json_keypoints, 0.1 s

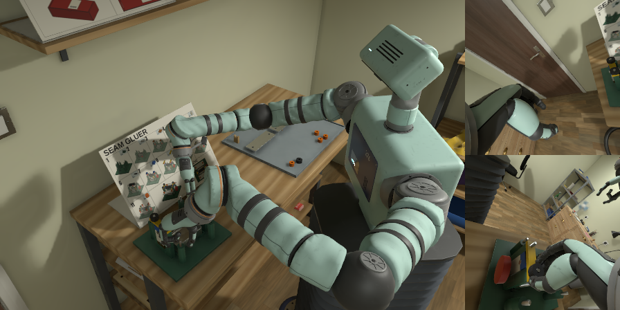R 564 -137 158, -1 0 -100, -12 99 0, 22, tips 13 21 104, 20 56 105, 6 55 105. L 559 233 346, 0 0 -100, -100 0 0, 21, tips 13 -16 104, 13 -62 105, 5 -37 62. Base. Camera 462 763 992, -3 -79 -61, -100 4 0
{"right": {"points": [564.7, -137.6, 278.3, 566.7, -157.8, 158.2, 561.5, -116.4, 158.4], "thumb": [12.8, 21.5, 104.3], "index": [20.3, 56.1, 105.1], "middle": [5.6, 55.5, 105.4]}, "left": {"points": [558.6, 233.4, 466.1, 538.3, 233.4, 346.1, 579.2, 233.4, 346.2], "thumb": [13.0, -16.1, 104.4], "index": [13.2, -62.4, 105.5], "middle": [5.0, -36.9, 61.9]}, "base": [0.0, 0.0, 0.000]}

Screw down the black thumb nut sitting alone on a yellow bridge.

{"right": {"points": [563.9, -137.8, 278.4, 561.4, -150.2, 158.4, 565.2, -124.3, 158.4], "thumb": [13.2, 30.4, 101.8], "index": [19.3, 52.8, 104.1], "middle": [5.1, 51.5, 103.4]}, "left": {"points": [557.6, 232.9, 466.8, 537.5, 232.9, 346.7, 578.3, 232.9, 346.9], "thumb": [12.7, -15.8, 104.4], "index": [13.1, -62.1, 105.4], "middle": [4.7, -37.1, 61.8]}, "base": [0.0, 0.1, 0.000]}
